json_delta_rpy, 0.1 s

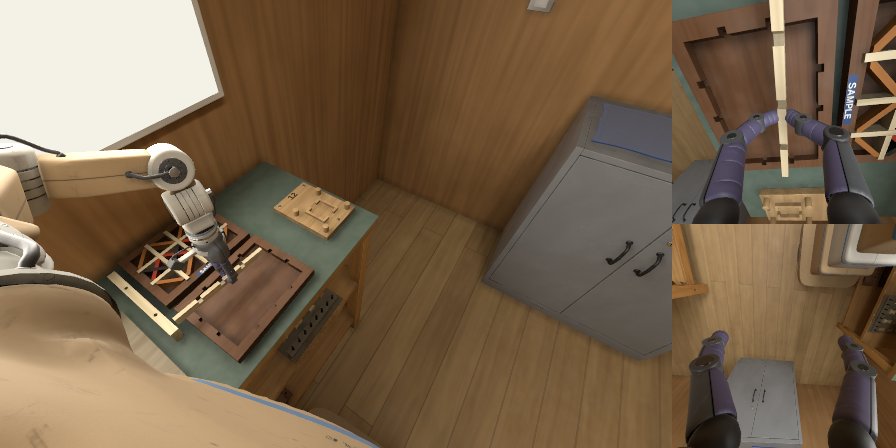R 264 -374 343, 0 0 -100, 0 100 0, 126, tips 0 -74 146, 0 74 147. L 267 461 74, -2 -4 -100, 14 99 -4, 3, tips 0 8 145, 0 -11 146. Base. Head 31 49. Camera 81 42 692, 56 34 -75, 52 -85 0

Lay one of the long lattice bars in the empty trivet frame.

{"left": {"position": {"x": 10.3, "y": -1.6, "z": -3.4}, "rotation": {"roll": 0.0, "pitch": 0.2, "yaw": 1.7}, "grip": 0.00}}
